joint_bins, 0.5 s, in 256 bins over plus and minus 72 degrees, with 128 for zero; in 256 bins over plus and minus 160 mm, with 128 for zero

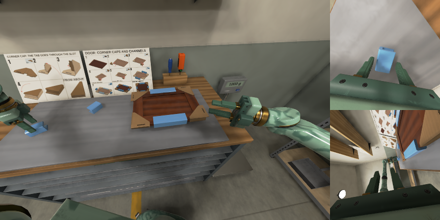R joints 63 57 -66 106 -30 46 -13, 479 -96 217, 9 100 0, -1 0 -100, 30. L joints 89 88 -94 58 125 -93 -43, 343 719 60, 0 0 -100, 65 76 0, 61. Torso joints 306. Base. Head 12 45. Camera 158 17 494, 69 15 -71, 21 -98 0

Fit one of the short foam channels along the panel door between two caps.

128 128 128 128 128 128 128 70 127 128 127 128 128 130 127 134 128 128 128 128 128 128
